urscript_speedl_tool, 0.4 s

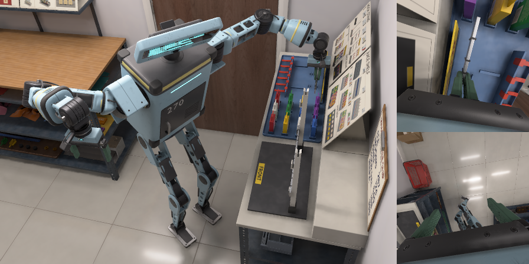R -470 1013 942, -1 100 0, -98 -1 21, 110. L 492 1356 1716, -1 100 -8, -96 1 29, 5. Base. Camera 1448, -7 70 71, 100 10 0

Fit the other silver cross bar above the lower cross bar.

speedl(in_tool([0.000, 0.000, 0.000, 0.00, 0.00, 0.00]), a=5) # right
rq_move(0) # right
speedl(in_tool([0.174, 0.059, -0.119, 0.00, 0.00, 0.00]), a=5) # left
rq_move(254) # left
set_base([0.000, 0.000, 0.000])
